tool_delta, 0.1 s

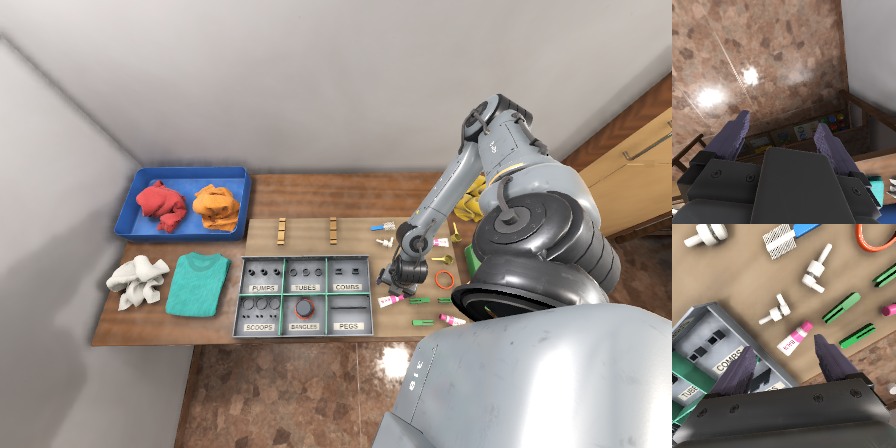R 182 828 172, 0 100 0, 89 0 -46, 82. L -316 751 -343, 0 100 0, -87 0 49, 94. Base. Camera 930, 0 90 43, 100 0 0

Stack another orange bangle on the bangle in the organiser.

R539549502500500501500 L500500500500500500500 B500500500
